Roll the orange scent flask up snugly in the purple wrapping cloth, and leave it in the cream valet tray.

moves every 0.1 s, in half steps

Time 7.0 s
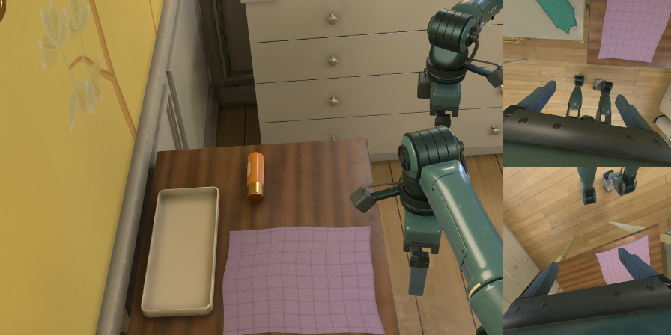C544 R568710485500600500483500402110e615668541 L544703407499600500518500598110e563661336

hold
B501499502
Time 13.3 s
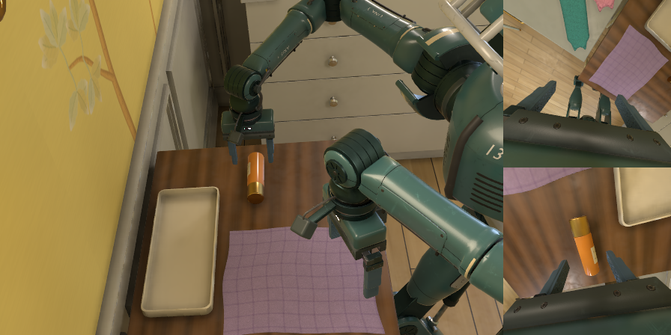C544 R477759525500600500400500502067e527691579 L520703407499600500467500594110e572661354

R500534498500500500497
R500552498
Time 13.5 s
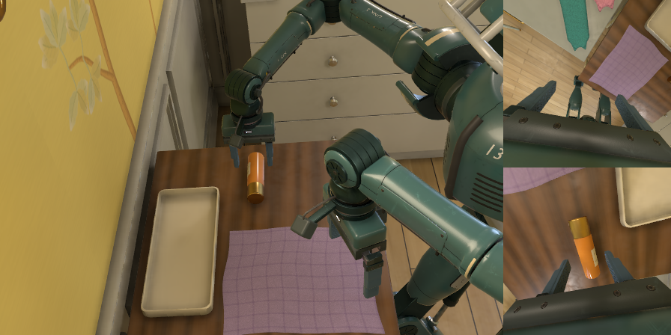C544 R477762524500600500400500502064e526692579 L520703407499600500467500594110e572661354

R500560496500502500496
R500554496
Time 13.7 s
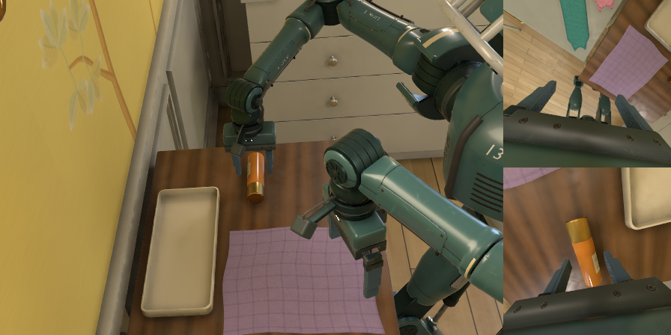C544 R477768524501600500400501503060e525693578 L520703407499600500467500594110e572661354

R500540498500500502496
R502524500
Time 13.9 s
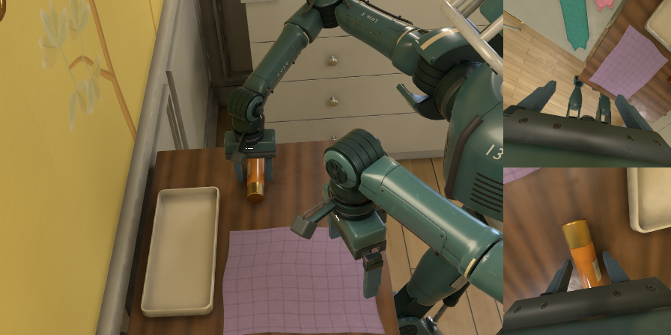C544 R477773524500600500400500503056e524694577 L520703407499600500467500594110e572661354

R500508500500500500496
hold
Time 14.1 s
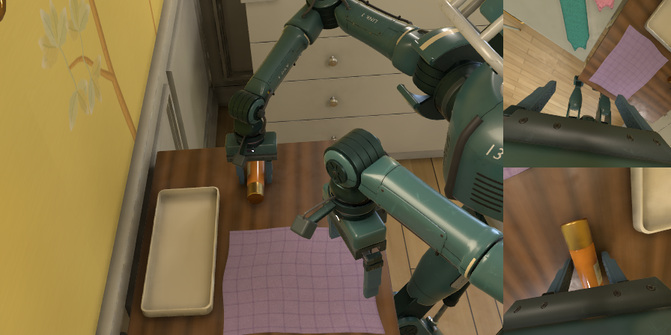C544 R477774524500600500400500503052e524694577 L520703407499600500467500594110e572661354

R500498498500500500496
hold
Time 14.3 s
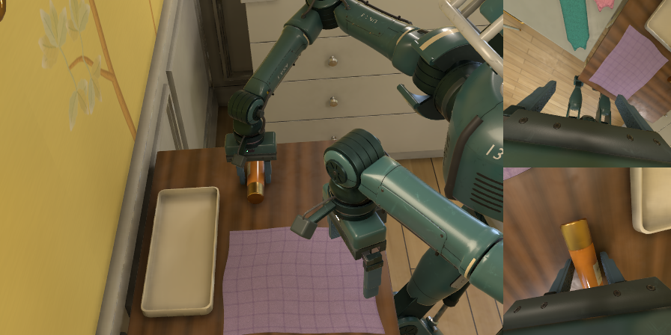C544 R477774524500600500400500503048e524694577 L520703407499600500467500594110e572661354

R500500500500500500496
hold
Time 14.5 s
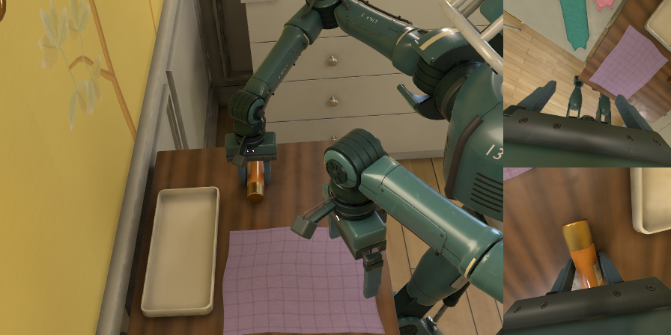C544 R477774524500600500400500503044e524694577 L520703407499600500467500594110e572661354

R500500500500500500496
hold
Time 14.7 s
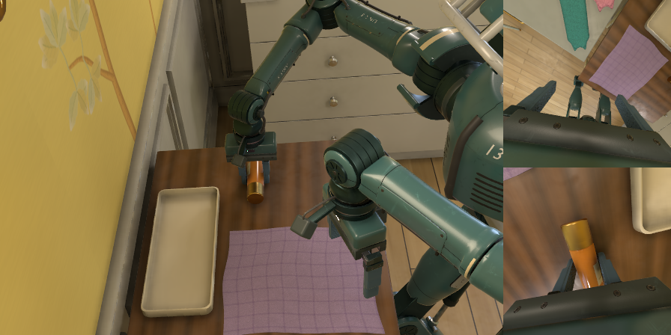C544 R477774524500600500400500503040e524694577 L520703407499600500467500594110e572661354

R500500500500500500496
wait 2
R500500500500500500496
R500500500500500500496
R500500500500500500505
hold
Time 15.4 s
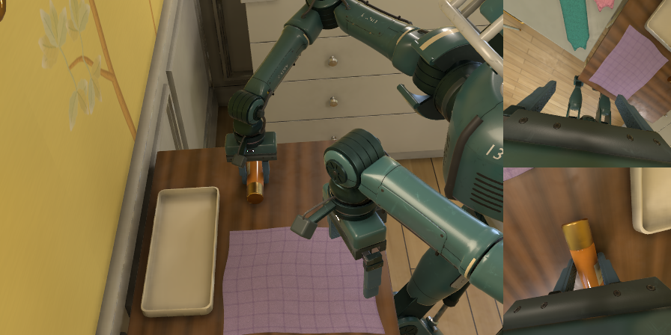C544 R477774524500600500400500503039e524694577 L520703407499600500467500594110e572661354

R500498500
R500482496
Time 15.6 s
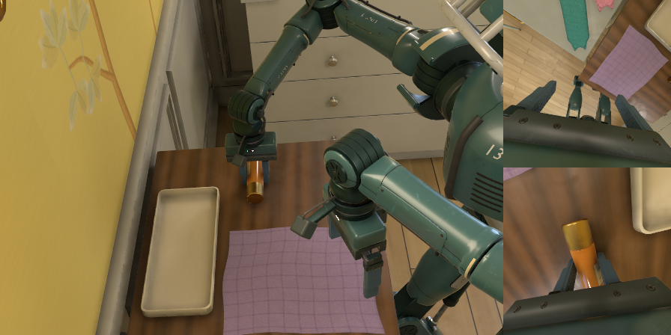C544 R477773524500600500400500503039e524694577 L520703407499600500467500594110e572661354

R501460488
R502440468
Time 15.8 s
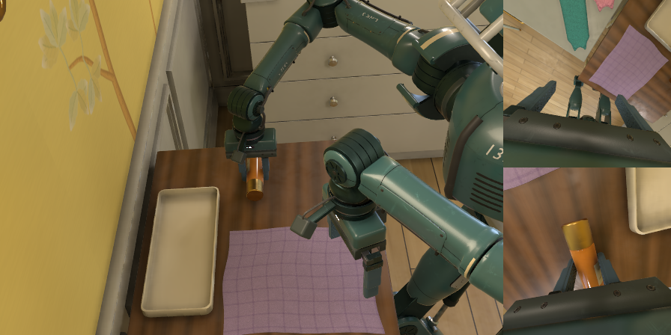C544 R477769522500600500400500503039e524694577 L520703407499600500467500594110e572661354

R503434446
R507452420
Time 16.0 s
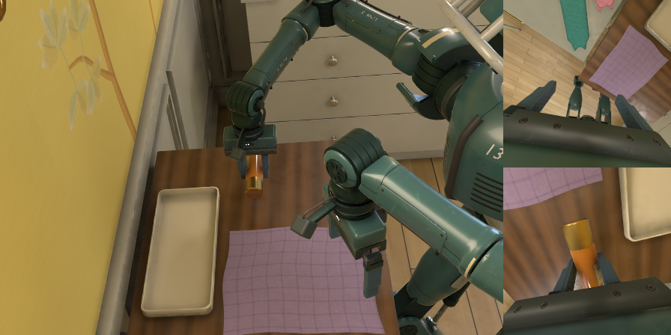C544 R477762516500600500400500503039e522692575 L520703407499600500467500594110e572661354

R508476400
R511494390e440476428
